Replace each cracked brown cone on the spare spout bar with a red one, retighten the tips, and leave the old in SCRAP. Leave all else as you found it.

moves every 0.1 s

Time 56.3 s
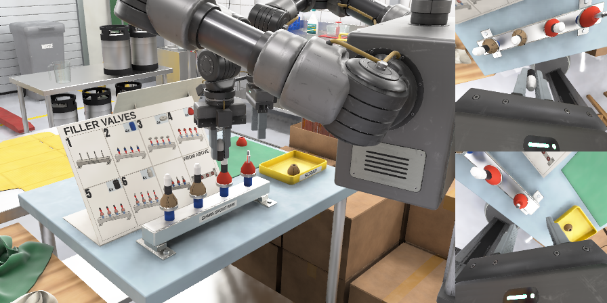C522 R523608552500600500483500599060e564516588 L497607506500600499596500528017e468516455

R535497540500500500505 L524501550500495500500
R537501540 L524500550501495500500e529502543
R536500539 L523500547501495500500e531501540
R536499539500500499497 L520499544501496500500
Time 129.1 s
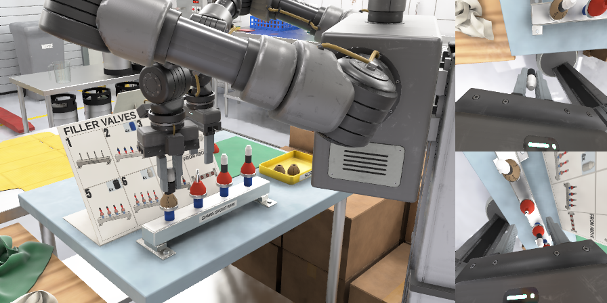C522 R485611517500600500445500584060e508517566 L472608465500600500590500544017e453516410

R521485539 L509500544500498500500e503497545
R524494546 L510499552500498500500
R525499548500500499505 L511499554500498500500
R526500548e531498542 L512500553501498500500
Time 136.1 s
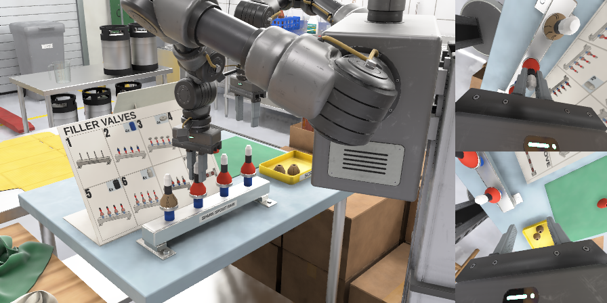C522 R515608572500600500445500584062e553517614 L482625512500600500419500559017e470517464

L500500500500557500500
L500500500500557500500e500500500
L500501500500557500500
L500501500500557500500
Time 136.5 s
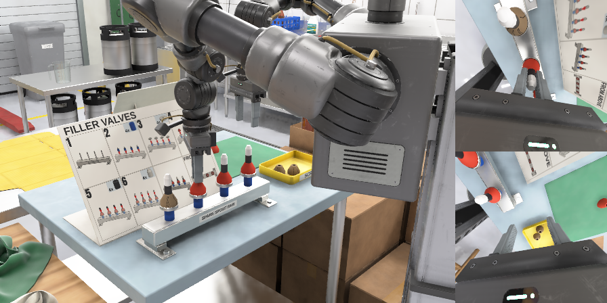C522 R515608572500600500445500584062e553517614 L482625512500600500488500599017e470517464

L500501500500558500500
L500501500500553500500
L500501500500535500500
hold
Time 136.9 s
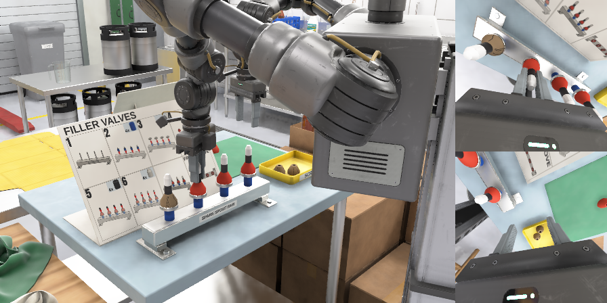C522 R515609572500600500445500584062e553517614 L482625512500600500547500588017e473513466

L500501500500502500500
hold
L500501500500496500515
L500501500500477500509
L500500500500455500500
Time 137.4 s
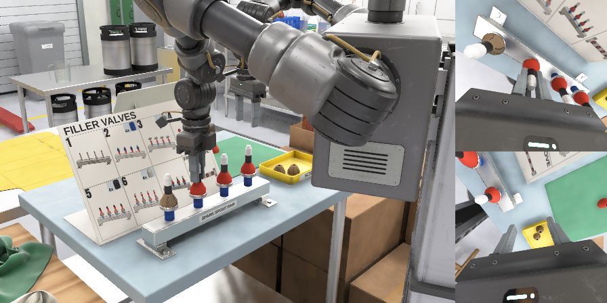C522 R515609572500600500445500584062e553517614 L482625512500600500537500593022e473514466

L500499500500443500500
L500498500500442500500
L500498500500442500500e493508495
L500498500500442500500
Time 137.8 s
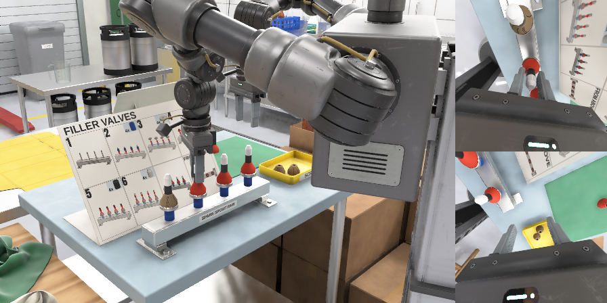C522 R515609572500600500445500584062e553517614 L482625512500600500467500594026e469518463

L500498500500442500500
L500498500500442500500
L500497499500441500500
L500497500500442500500
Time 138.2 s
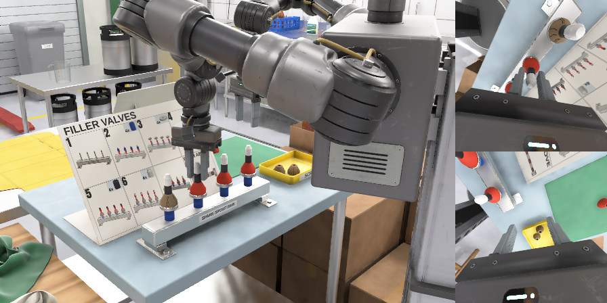C522 R515609572500600500445500584062e553517614 L482624512500600500404500529026e466523461

L500498500500442500500
L500498500500442500500e496509498
L500498500500442500500
L500498500500442500500
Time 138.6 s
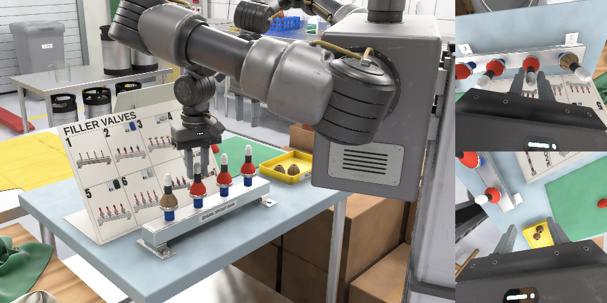C522 R515608572500600500445500584062e553517614 L482623512500600500409500458026e464527460

L500498499500441500500
L500498499500442500500e501499501
L500498500500443500500
L501497500500443500500e500500500
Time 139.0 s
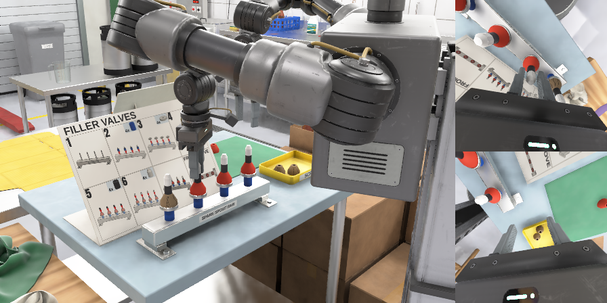C522 R515609572500600500445500584062e553517614 L482622512500600500471500404026e463529459

L500497500500442500500e501497500
L500498500500442500500
L500498499500442499500e502495501
L500498499500442499500
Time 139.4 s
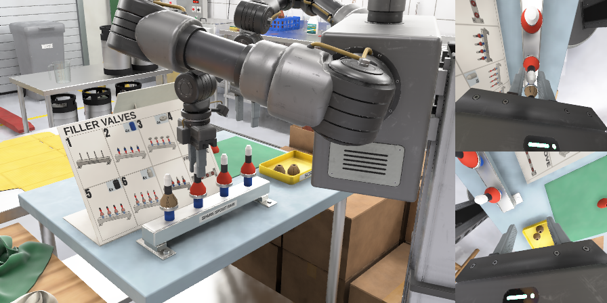C522 R515609572500600500445500584062e553517614 L482621512500600500551500414026e463528459

L500497500500442500500e501495500
L501498500500449500485e502495501
L500498500500489500500
L500500500500531500500
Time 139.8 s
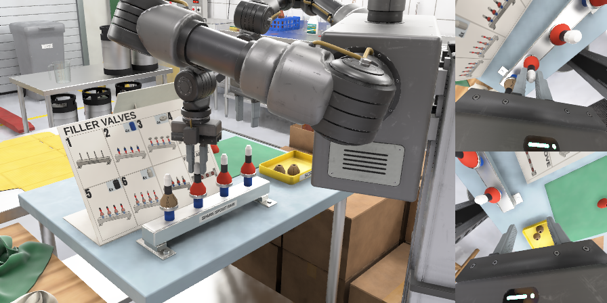C522 R515609572500600500445500584062e553517614 L482620512500600500594500466017e463526459

L500500500500554500500e505488502
L499500500500558500500
L499500500500558500500
L499500500500558501500e507486504
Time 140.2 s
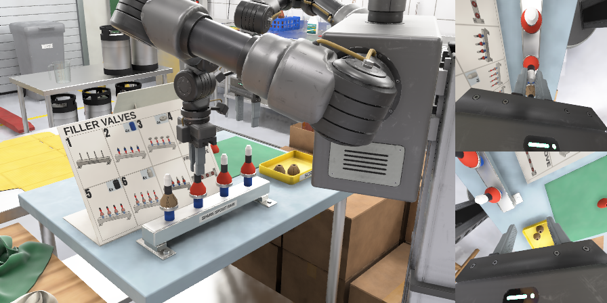C522 R515608572500600500445500584062e553517614 L482620512500600500551500414016e465522460

L499500500500558501500
L499500500500558501500
L499500500500558501500
L499500500500558501500e510486505
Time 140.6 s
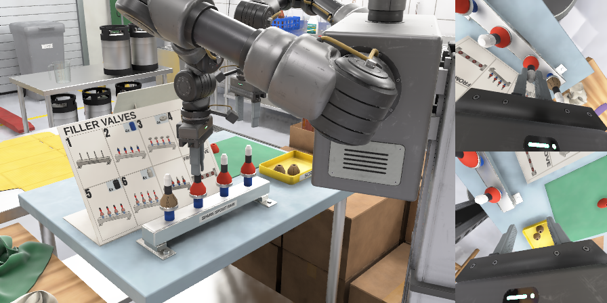C522 R515609572500600500445500584062e553517614 L482620512500600500461500408016e468517462

L499500500500559500500
L499500500500558500500
L499500500500559500500e504495502
L499500501500558500500
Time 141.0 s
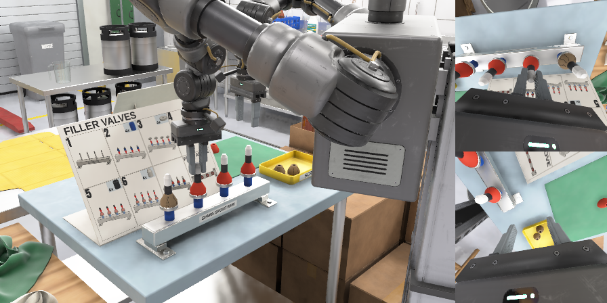C522 R515608572500600500445500584062e553517614 L482620512500600500406500467016e471512463

L500500501500558500500e499501500
L500500501501557500500
L500500501501558500500e499500499
L500500501500559500500e501499500
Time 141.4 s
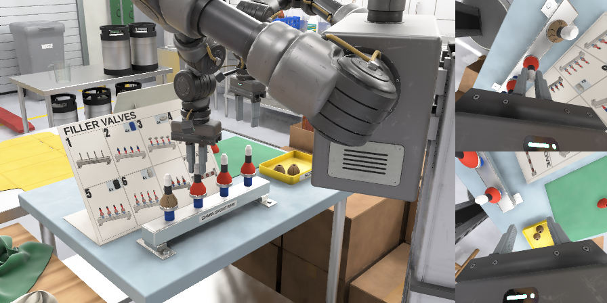C522 R515608572500600500445500584062e553517614 L482620512500600500412500548016e472512463

L500500500500559500500e499501499
L500500500500558500500e500500500
L500500500500558500500e499500499
L500500500500558500500e500500500
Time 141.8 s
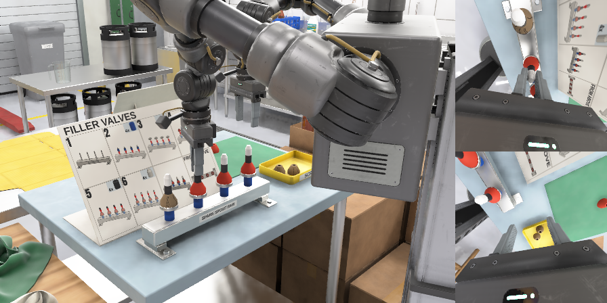C522 R515609572500600500445500584062e553517614 L482620512500600500476500597016e472512463

L500500500500559500500
L500500500500554500500
L500500500500535500500
L500500500500514500500
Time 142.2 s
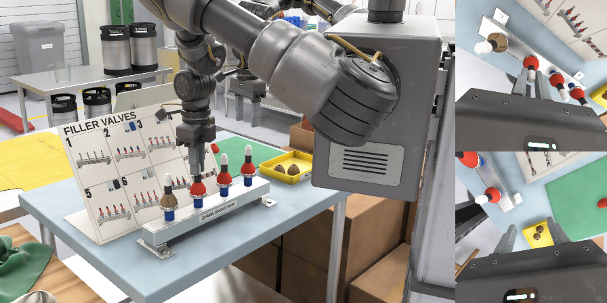C522 R515608572500600500445500584062e553517614 L482620512500600500545500589016e473510464

hold
hold
L500500500500476500515
L500500500500453500509
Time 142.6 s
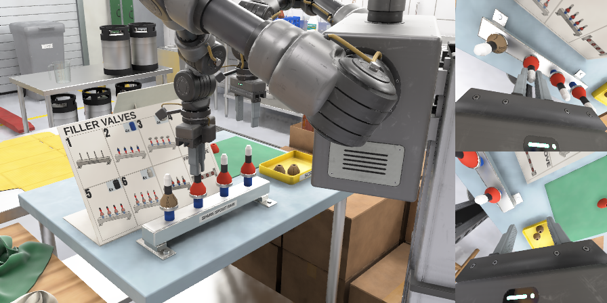C522 R515609572500600500445500584062e553517614 L482620512500600500537500593016e473511464

L500500500501443500500
L500500500500442500500
L500500500500442500500
L500499500500443500500
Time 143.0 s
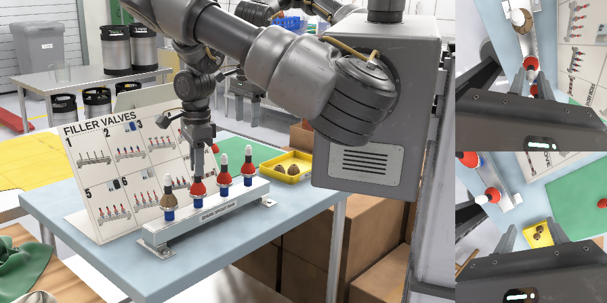C522 R515608572500600500445500584062e553517614 L482620512500600500457500590025e469516462

L500500500500442500500e493510496
L501500500500442500500
L500500499500441500500
L500500499500441500500
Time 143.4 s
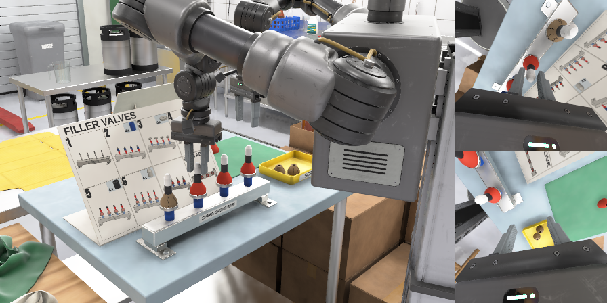C522 R515609572500600500445500584062e553517614 L482620512500600500404500529025e466521460

L500500500500442500500
L500500500500443500500
L500500500500442500500e496509498
L500500500500441500500
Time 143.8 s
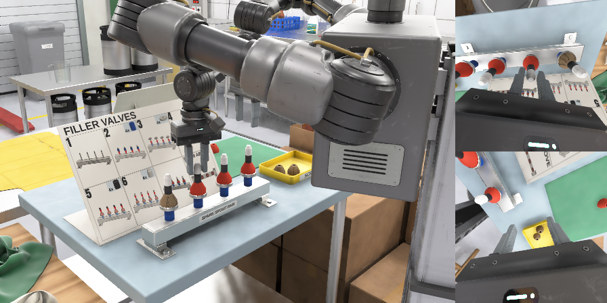C522 R515609572500600500445500584062e553517614 L482620512500600500415500448025e463526459

L500499500500442500500e498508500
L500500499500443500500e500501500
L500500499500442500500
L501500500500442500500e502497502
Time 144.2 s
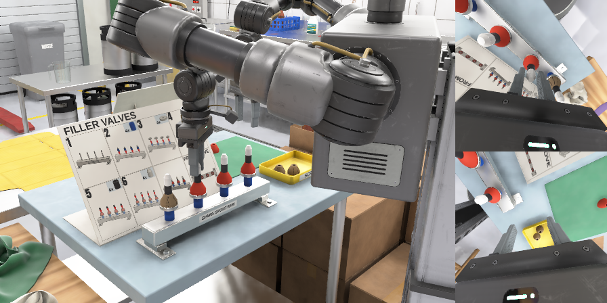C522 R515609572500600500445500584062e553517614 L482620512500600500481500402025e463528459

L501500500500442499500e501498501
L500499500500442500500e500500500
L500500499500442500500e500500500
L500500499500441500500
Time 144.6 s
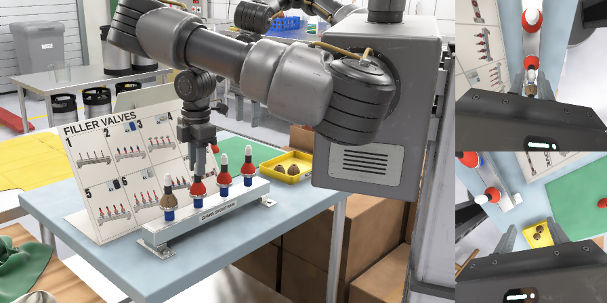C522 R515609572500600500445500584062e553517614 L482620512500600500560500420025e463527459

L500500500500442499500e502497502
L500500500500450499486
L500499500500488500500e503494502
L501500500500531500500
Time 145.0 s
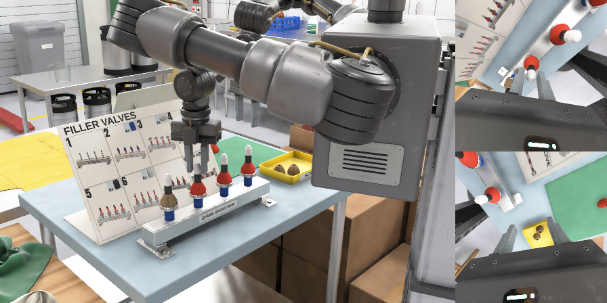C522 R515609572500600500445500584062e553517614 L482620512500600500594500466024e463527459

L500500500500553500500
L500500500500558500500e506487503
L500500500500559500500
L499500500500558500495
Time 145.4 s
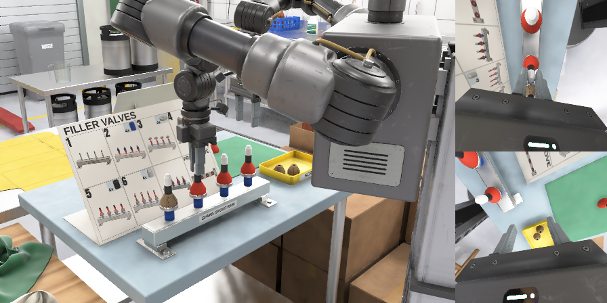C522 R515608572500600500445500584062e553517614 L482620512500600500542500409016e465522460

L499500500500558500500e507486503
L499500500500559501500
L499500500501559501500
L499500500500559500500
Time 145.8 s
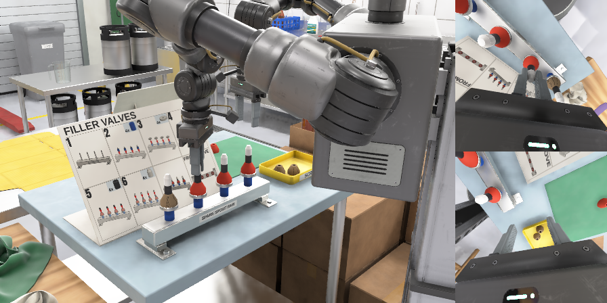C522 R515608572500600500445500584062e553517614 L482620512500600500461500408016e468517462

L500500500500558500500e509487505
L500500500500558500500
L500500500500558500500e505493502
L500500500500558500500
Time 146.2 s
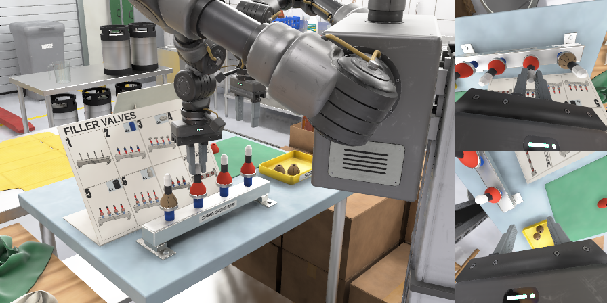C522 R515609572500600500445500584062e553517614 L482620512500600500405500468016e471513463

L500500500500558500500e500500500
L500500500500558500500e499500499
L500500500500558500500
L500500500500558500500e500500500
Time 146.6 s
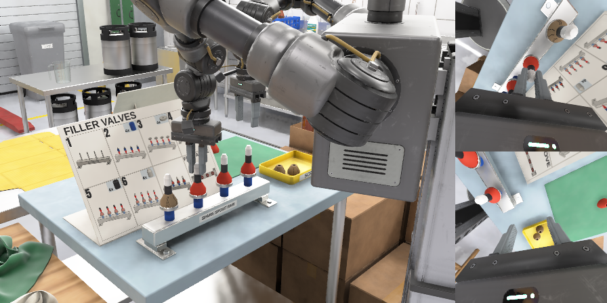C522 R515609572500600500445500584062e553517614 L482620512500600500412500548016e472512464

L500500500500558500500
L500500500500558500500e498502499
L500500500500558500500
L500500500500558500500
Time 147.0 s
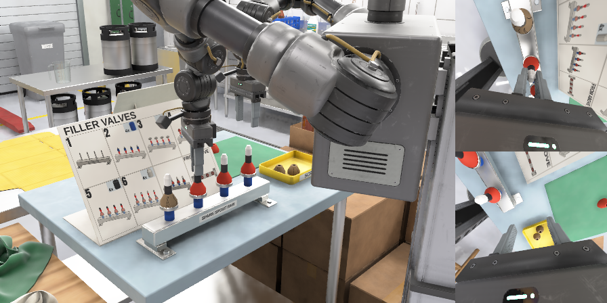C522 R515609572500600500445500584062e553517614 L482620512500600500477500597016e472512464

L500500500500558500500
L500500500500554500500
L500500500500535500500
hold
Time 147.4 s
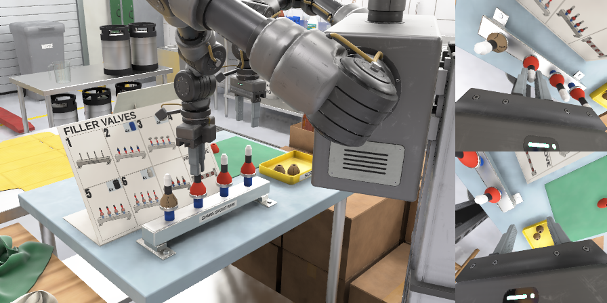C522 R515609572500600500445500584062e553517614 L482620512500600500546500589016e475508465

hold
hold
L500500500500478500515
L500499500500456500510
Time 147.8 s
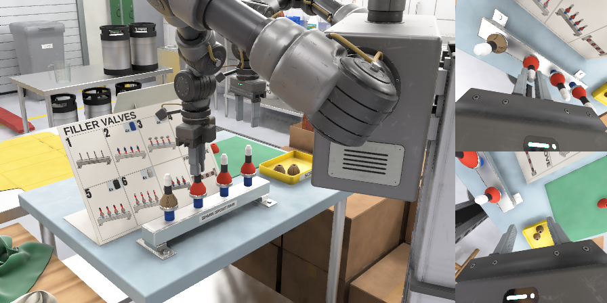C522 R515609572500600500445500584062e553517614 L482620512500600500545500589016e475509465

L500499500500445500500
L500499500500445500500
L500500500500445500500
L500500500500445500500e493509496
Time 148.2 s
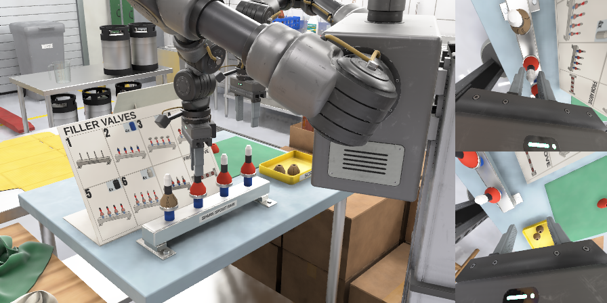C522 R515608572500600500445500584062e553517614 L482620512500600500462500592026e470513463

L500501500500444500500
L500500500500445500500
L500500499500445500500
L500500499500445500500
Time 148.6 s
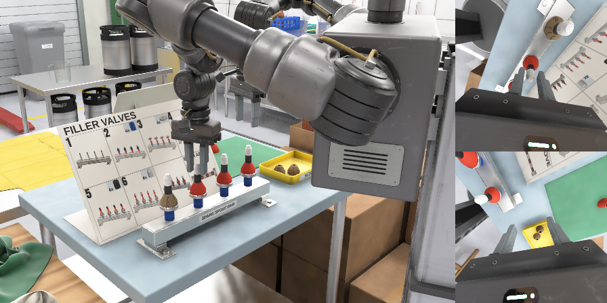C522 R515609572500600500445500584062e553517614 L482620512500600500407500536026e467518461

L500500499500445500500
L500500500500444500500e495510498
L500500500500444500500
L500500500500445500500
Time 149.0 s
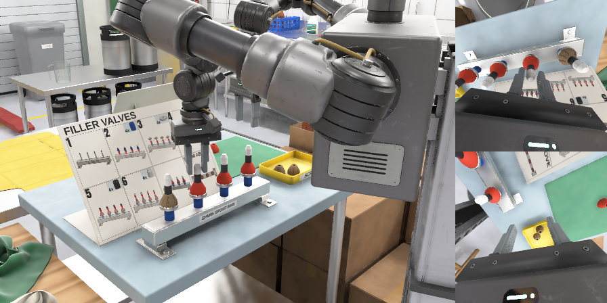C522 R515608572500600500445500584062e553517614 L482620512500600500409500459026e465523460

L501500500500445500500
L500500500500446500500
L500500500500445500500e497508499
L500500500500445500500e501499501
